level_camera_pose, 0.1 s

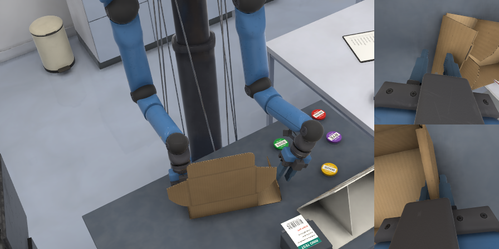R -147 1388 1049, 6 93 -37, -99 0 -16, 13. L 200 1360 1103, -41 91 -7, -90 -41 -15, 32. Base. Camera 1412, -7 69 72, 99 11 0
R463847512506593463401500484013 L550840526459591493410459485032 B500500500

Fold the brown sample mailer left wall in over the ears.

R463849512506593464401500484007 L550844526461592493410460485032
